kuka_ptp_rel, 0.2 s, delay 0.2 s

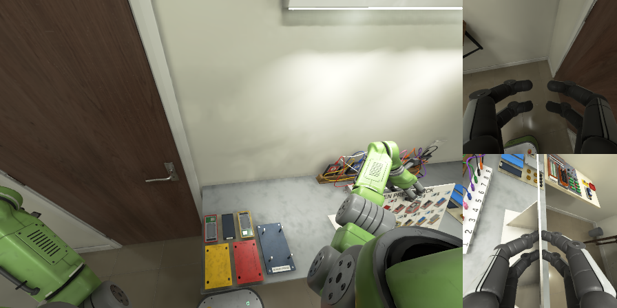R joints 50 23 61 16 -14 -100 150, 337 -774 251, -38 -64 -67, -88 2 48, 0, tips 18 -5 145, 18 7 146, -18 7 145, -18 -5 146. L joints 45 -24 84 75 118 122 -111, 361 590 330, 16 62 -77, 97 -26 0, 20, tips 18 18 130, 18 -18 130, -18 -18 131, -18 18 131. Torso joints 803. Base. Camera 114 -13 804, 71 -11 -69, -15 -99 0

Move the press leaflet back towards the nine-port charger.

R: PTP_REL {A1 -0.05, A2 0.29, A3 -0.27, A4 -0.13, A5 -0.05, A6 0.03, A7 0.08}
L: PTP_REL {A1 -0.10, A2 0.09, A3 -0.02, A4 -0.11, A5 -0.08, A6 0.00, A7 0.06}
